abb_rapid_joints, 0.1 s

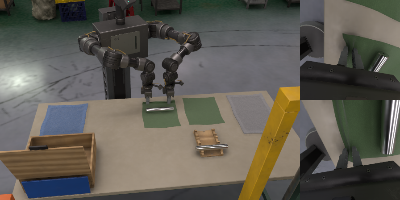R joints 101 -4 -113 95 -65 9 119, 463 16 13, 0 0 -100, 94 -34 0, 14. L joints 100 18 -114 99 -69 6 61, 518 150 13, 0 1 -100, 94 -33 0, 14. Torso joints 641. Base. Camera 1833 -647 1259, -70 35 -63, 43 90 1
T_ROB_R: MoveAbsJ [101.3,-4.3,-112.9,95.1,-65.1,9.2,119.1], vmax, fine, tool0;
T_ROB_R: g_MoveTo 14.0;
T_ROB_L: MoveAbsJ [100.3,18.4,-113.6,99.4,-68.8,6.4,60.6], vmax, fine, tool0;
T_ROB_L: g_MoveTo 14.1;
Set_torso [640.6];
Set_base [0.0,0.0,0.0];

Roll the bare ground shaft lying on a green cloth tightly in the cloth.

T_ROB_R: MoveAbsJ [101.0,-4.3,-113.3,94.3,-65.0,9.3,118.2], vmax, fine, tool0;
T_ROB_R: g_MoveTo 10.0;
T_ROB_L: MoveAbsJ [99.9,18.4,-113.6,98.9,-68.3,5.9,60.2], vmax, fine, tool0;
T_ROB_L: g_MoveTo 9.2;
Set_base [0.2,0.0,0.0];
